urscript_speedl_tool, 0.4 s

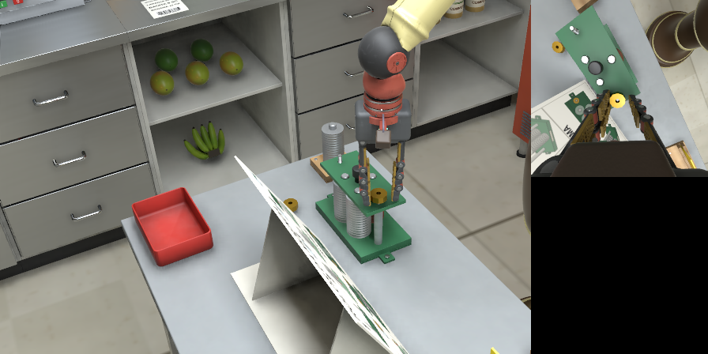R 138 820 1024, -1 100 0, 100 1 -7, 38. Base. Camera 968, -5 60 80, 100 9 0

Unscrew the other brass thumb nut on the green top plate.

speedl(in_tool([0.000, -0.003, 0.001, 0.00, 0.00, 0.12]), a=5)
rq_move(216)
set_base([0.000, 0.000, 0.000])
